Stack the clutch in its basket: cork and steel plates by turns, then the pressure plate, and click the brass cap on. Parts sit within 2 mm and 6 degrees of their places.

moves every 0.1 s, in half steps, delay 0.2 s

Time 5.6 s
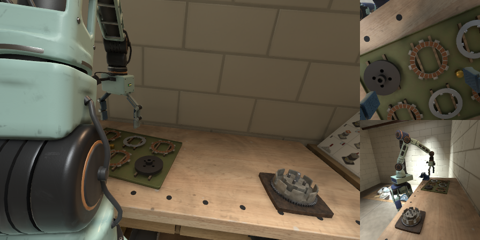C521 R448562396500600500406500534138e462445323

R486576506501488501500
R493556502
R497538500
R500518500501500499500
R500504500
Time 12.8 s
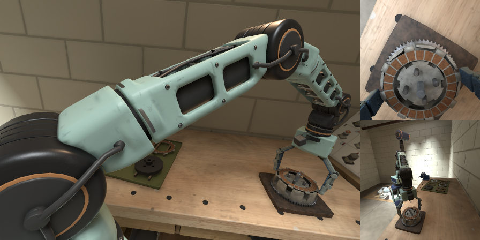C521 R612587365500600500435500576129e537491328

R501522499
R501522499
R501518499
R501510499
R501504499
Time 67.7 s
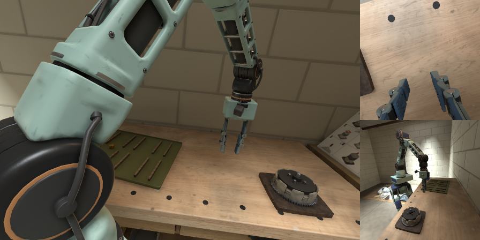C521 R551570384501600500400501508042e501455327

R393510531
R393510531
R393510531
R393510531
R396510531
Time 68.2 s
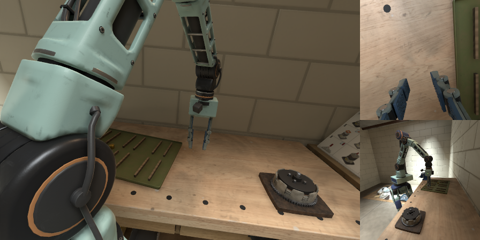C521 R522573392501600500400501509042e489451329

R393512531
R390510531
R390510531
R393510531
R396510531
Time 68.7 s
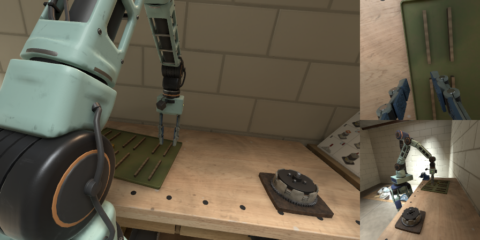C521 R493576401501600500400500509042e478452333

R393510531
R393510531499502501500
R393510531
R392512532
R392514532
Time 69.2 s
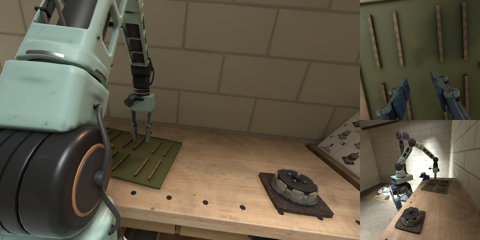C521 R464578410500600499400500509042e467456340

R393518531
R409528526
R427538521
R456540514
R482534505
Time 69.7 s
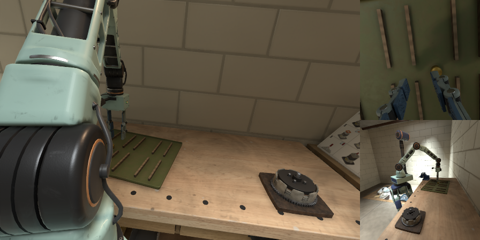C521 R435583418500600499400501510042e454464348

R496520502
R500506500
hold
hold
R499512501
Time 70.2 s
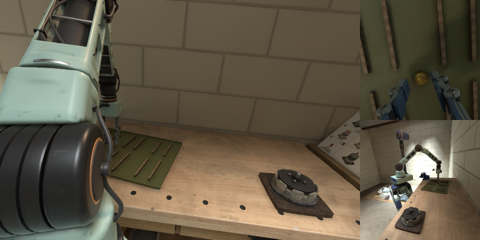C521 R429590420500600499400500510042e450469352

R499526501
R499528501
R499522501
R499512501
hold
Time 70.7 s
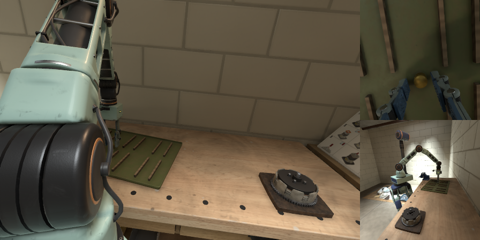C521 R429595420500600499400500510042e450471353

hold
hold
R500500500500500500471
hold
hold
hold
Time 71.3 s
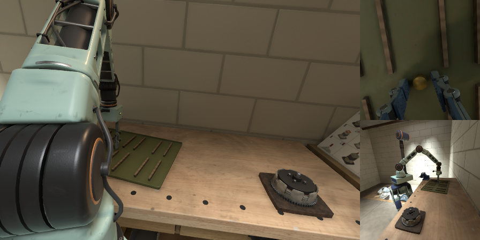C521 R429596420500600500400500510039e450472354

hold
hold
hold
hold
R501478499
R506454497
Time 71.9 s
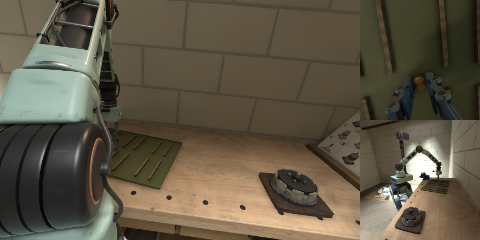C521 R429596420500600500400500510023e450472354

R524432492500504500500
R546426486500506500500
R573444479500508500500
R593468473499510499500
R601482472499510499500
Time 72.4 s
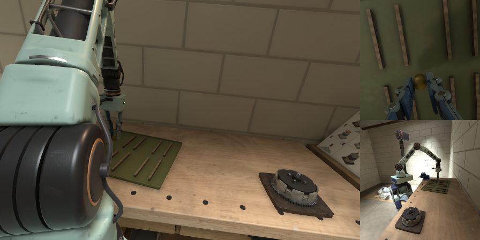C521 R436582418500600501401500513023e453464348

R604488472500510500500
R605490471500510500500
R601490470497510500500
R603490471499510499500e532482478
R605490471500510500500e529484478
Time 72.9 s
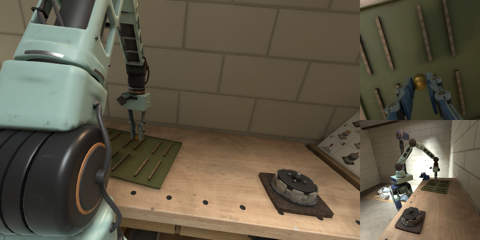C521 R464577410500600501402500522023e465455339

R604490469500510500500e534488479
R605488468499512499500
R601490470499510499500
R604490469499510499500
R605490471499510499500
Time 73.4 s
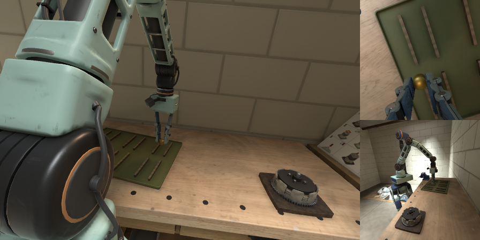C521 R492574401500600500405500532023e475451333

R604490472500510500500
R604490469500510500500
R604490469501512499500
R603490471500512497500
R605490471499510499500
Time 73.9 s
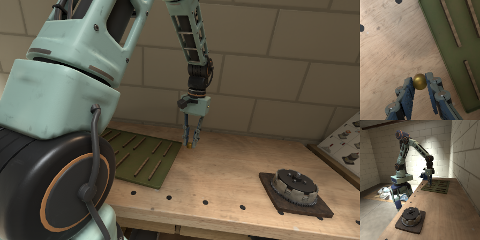C521 R520572393499600500409499541023e485451330

R605490471500510500500
R603490471500510500500
R604490469501510499500
R604490472501510499500
R605490471500510497500
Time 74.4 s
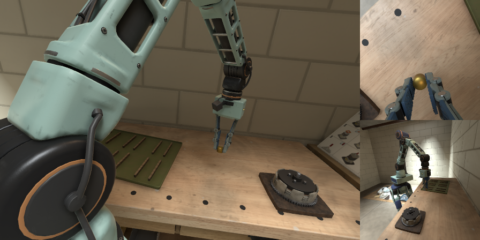C521 R549569384499600500413499549023e497454329

R601490472499510499500
R605490471500510500500
R604494469501510499500
R604496469501510499500
R603498471501510499500
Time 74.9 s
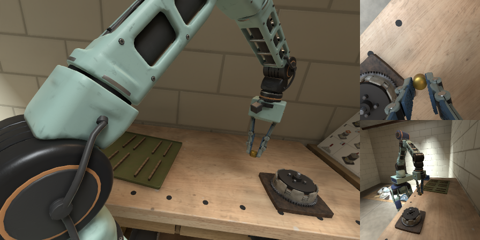C521 R577566376499600500418500558023e510461329

R603502471500510497500
R603506471500510497500
R587512475501506499500
R569520480
R539526491
